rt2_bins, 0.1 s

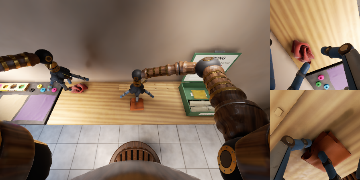R 586 -17 28, -10 -1 -100, -100 0 10, 32, tips 0 -26 179, 146 0 157, 0 26 178, -146 0 158. L 601 524 197, 0 0 -100, -94 -34 0, 49, tips 0 35 179, 145 0 159, 0 -34 179, -144 0 160. Base. Head 0 56. Camera 109 3 872, 55 0 -83, 0 -100 0

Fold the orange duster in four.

0 132 128 128 129 124 128 205 128 127 128 128 128 128 128 129 128 128 128 128 128 128 128 128 128 128 190 128 128 128 128 128 128 128 128 128 128 128 128 128 128 128 128 128
